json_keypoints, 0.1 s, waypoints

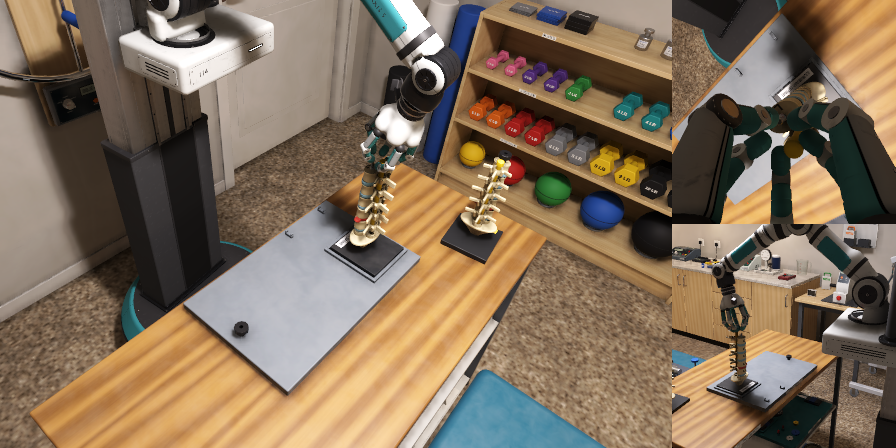R 592 33 310, -35 8 -93, 91 -22 -36, 26, tips 0 -21 145, 18 -6 144, 14 15 145, -15 16 145, -18 -6 144. Base. Camera 943 -790 921, -35 65 -68, 84 54 8
{"arm": {"points": [633.6, 22.8, 422.6, 570.9, 38.1, 318.8, 613.1, 27.8, 302.2], "thumb": [0.0, -20.8, 144.8], "index": [17.6, -5.9, 144.2], "middle": [14.5, 15.1, 145.0], "ring": [-15.3, 15.8, 145.0], "little": [-18.3, -6.0, 144.0]}, "base": [0.0, 0.0, 0.000]}

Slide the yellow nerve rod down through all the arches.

{"arm": {"points": [633.6, 22.7, 412.9, 577.4, 36.7, 306.7, 605.7, 29.7, 295.4], "index": [18.1, -5.6, 144.2], "middle": [10.4, 14.4, 143.7], "ring": [-11.4, 14.6, 143.6], "little": [-18.9, -5.7, 144.1]}, "base": [0.4, 0.6, 0.000]}
